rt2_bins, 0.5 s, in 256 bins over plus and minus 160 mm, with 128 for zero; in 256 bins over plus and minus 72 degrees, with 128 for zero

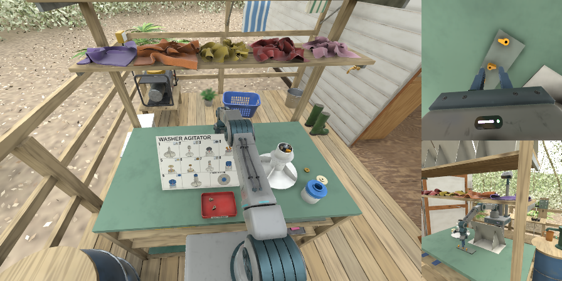R 760 30 47, 1 1 -100, -83 -56 -1, 31. Base. Camera 4 145 825, 70 -4 -71, -6 -100 0

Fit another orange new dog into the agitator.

0 128 128 118 128 128 129 184 128 128 128
